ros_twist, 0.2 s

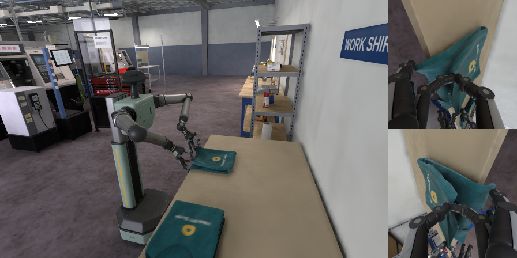R 522 -106 63, 76 24 -61, -58 -18 -79, 0, tips 0 -12 143, 23 78 145, 0 3 141, -23 78 145. L 519 110 62, 74 -28 -61, 58 -20 79, 0, tips 0 12 144, 23 -78 145, 0 -1 141, -23 -86 142. Base. Camera 939 -1365 822, -28 89 -36, 96 28 -3

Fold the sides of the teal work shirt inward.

right_twist: {linear: {x: -0.020, y: 0.002, z: -0.027}, angular: {x: 0.06, y: -0.23, z: 0.07}}
right_gripper: {position: 0.000}
right_thumb: {thumb_x: 0.000, thumb_y: 0.000, thumb_z: 0.000}
right_index: {index_x: 0.000, index_y: 0.000, index_z: 0.000}
right_middle: {middle_x: 0.000, middle_y: 0.000, middle_z: 0.000}
right_ring: {ring_x: 0.000, ring_y: 0.000, ring_z: 0.000}
left_twist: {linear: {x: -0.018, y: 0.000, z: -0.028}, angular: {x: -0.09, y: -0.23, z: -0.05}}
left_gripper: {position: 0.000}
left_thumb: {thumb_x: 0.000, thumb_y: 0.000, thumb_z: 0.000}
left_index: {index_x: 0.000, index_y: 0.000, index_z: 0.000}
left_middle: {middle_x: 0.000, middle_y: 0.000, middle_z: 0.000}
left_ring: {ring_x: 0.000, ring_y: 0.000, ring_z: 0.000}
cmd_vel: {linear: {x: 0.000, y: 0.000}, angular: {z: 0.00}}
